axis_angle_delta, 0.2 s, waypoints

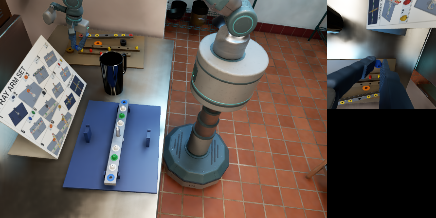R 756 114 1056, 17 -2 -99, 98 -6 17, 16. Base. Camera 266 1017 1777, 2 -65 -76, -98 -15 10

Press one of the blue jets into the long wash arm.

position: -4.6 9.7 0.6; rotation: 0.02 0.11 -0.99 1.0; gripper: 1.1
base: 0.0 0.0 0.0
